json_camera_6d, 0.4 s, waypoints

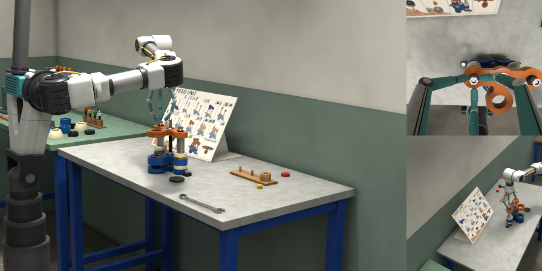R -170 -73 2488, -2 98 21, 15 21 -97, 26, tips 0 -19 200, 17 10 200, -17 10 200. Base. Camera 644, 1 -98 -21
{"arm": {"position": [-0.170, -0.073, 2.488], "rotation": [0.988, -0.016, 0.152, 0.152, 0.209, -0.966], "gripper": 0.026, "thumb": [0.000, -0.019, 0.200], "index": [0.017, 0.010, 0.200], "middle": [-0.017, 0.010, 0.200]}, "base": [0.000, 0.000, 0.000]}

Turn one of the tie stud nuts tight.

{"arm": {"position": [-0.170, -0.060, 2.491], "rotation": [0.988, -0.016, 0.152, 0.152, 0.210, -0.966], "gripper": 0.026, "thumb": [0.000, -0.019, 0.200], "index": [0.017, 0.009, 0.200], "middle": [-0.016, 0.010, 0.200]}, "base": [0.000, 0.000, 0.000]}
